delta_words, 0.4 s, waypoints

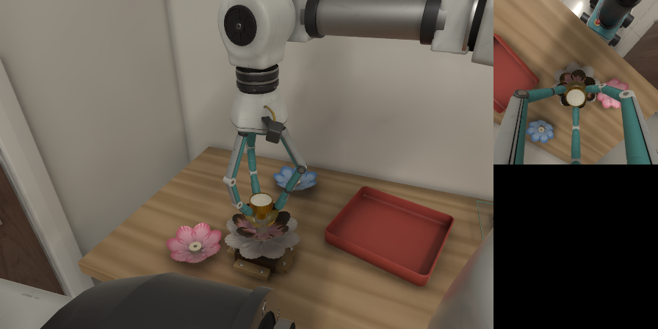R 9 362 469, 0 100 0, -96 0 29, 47, tips 0 -30 199, 26 15 199, -26 15 199. Camera 487, -2 52 85, 100 4 0

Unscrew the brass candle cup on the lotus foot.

R right 0 cw 1 close 33t500516497i481489495m519489495
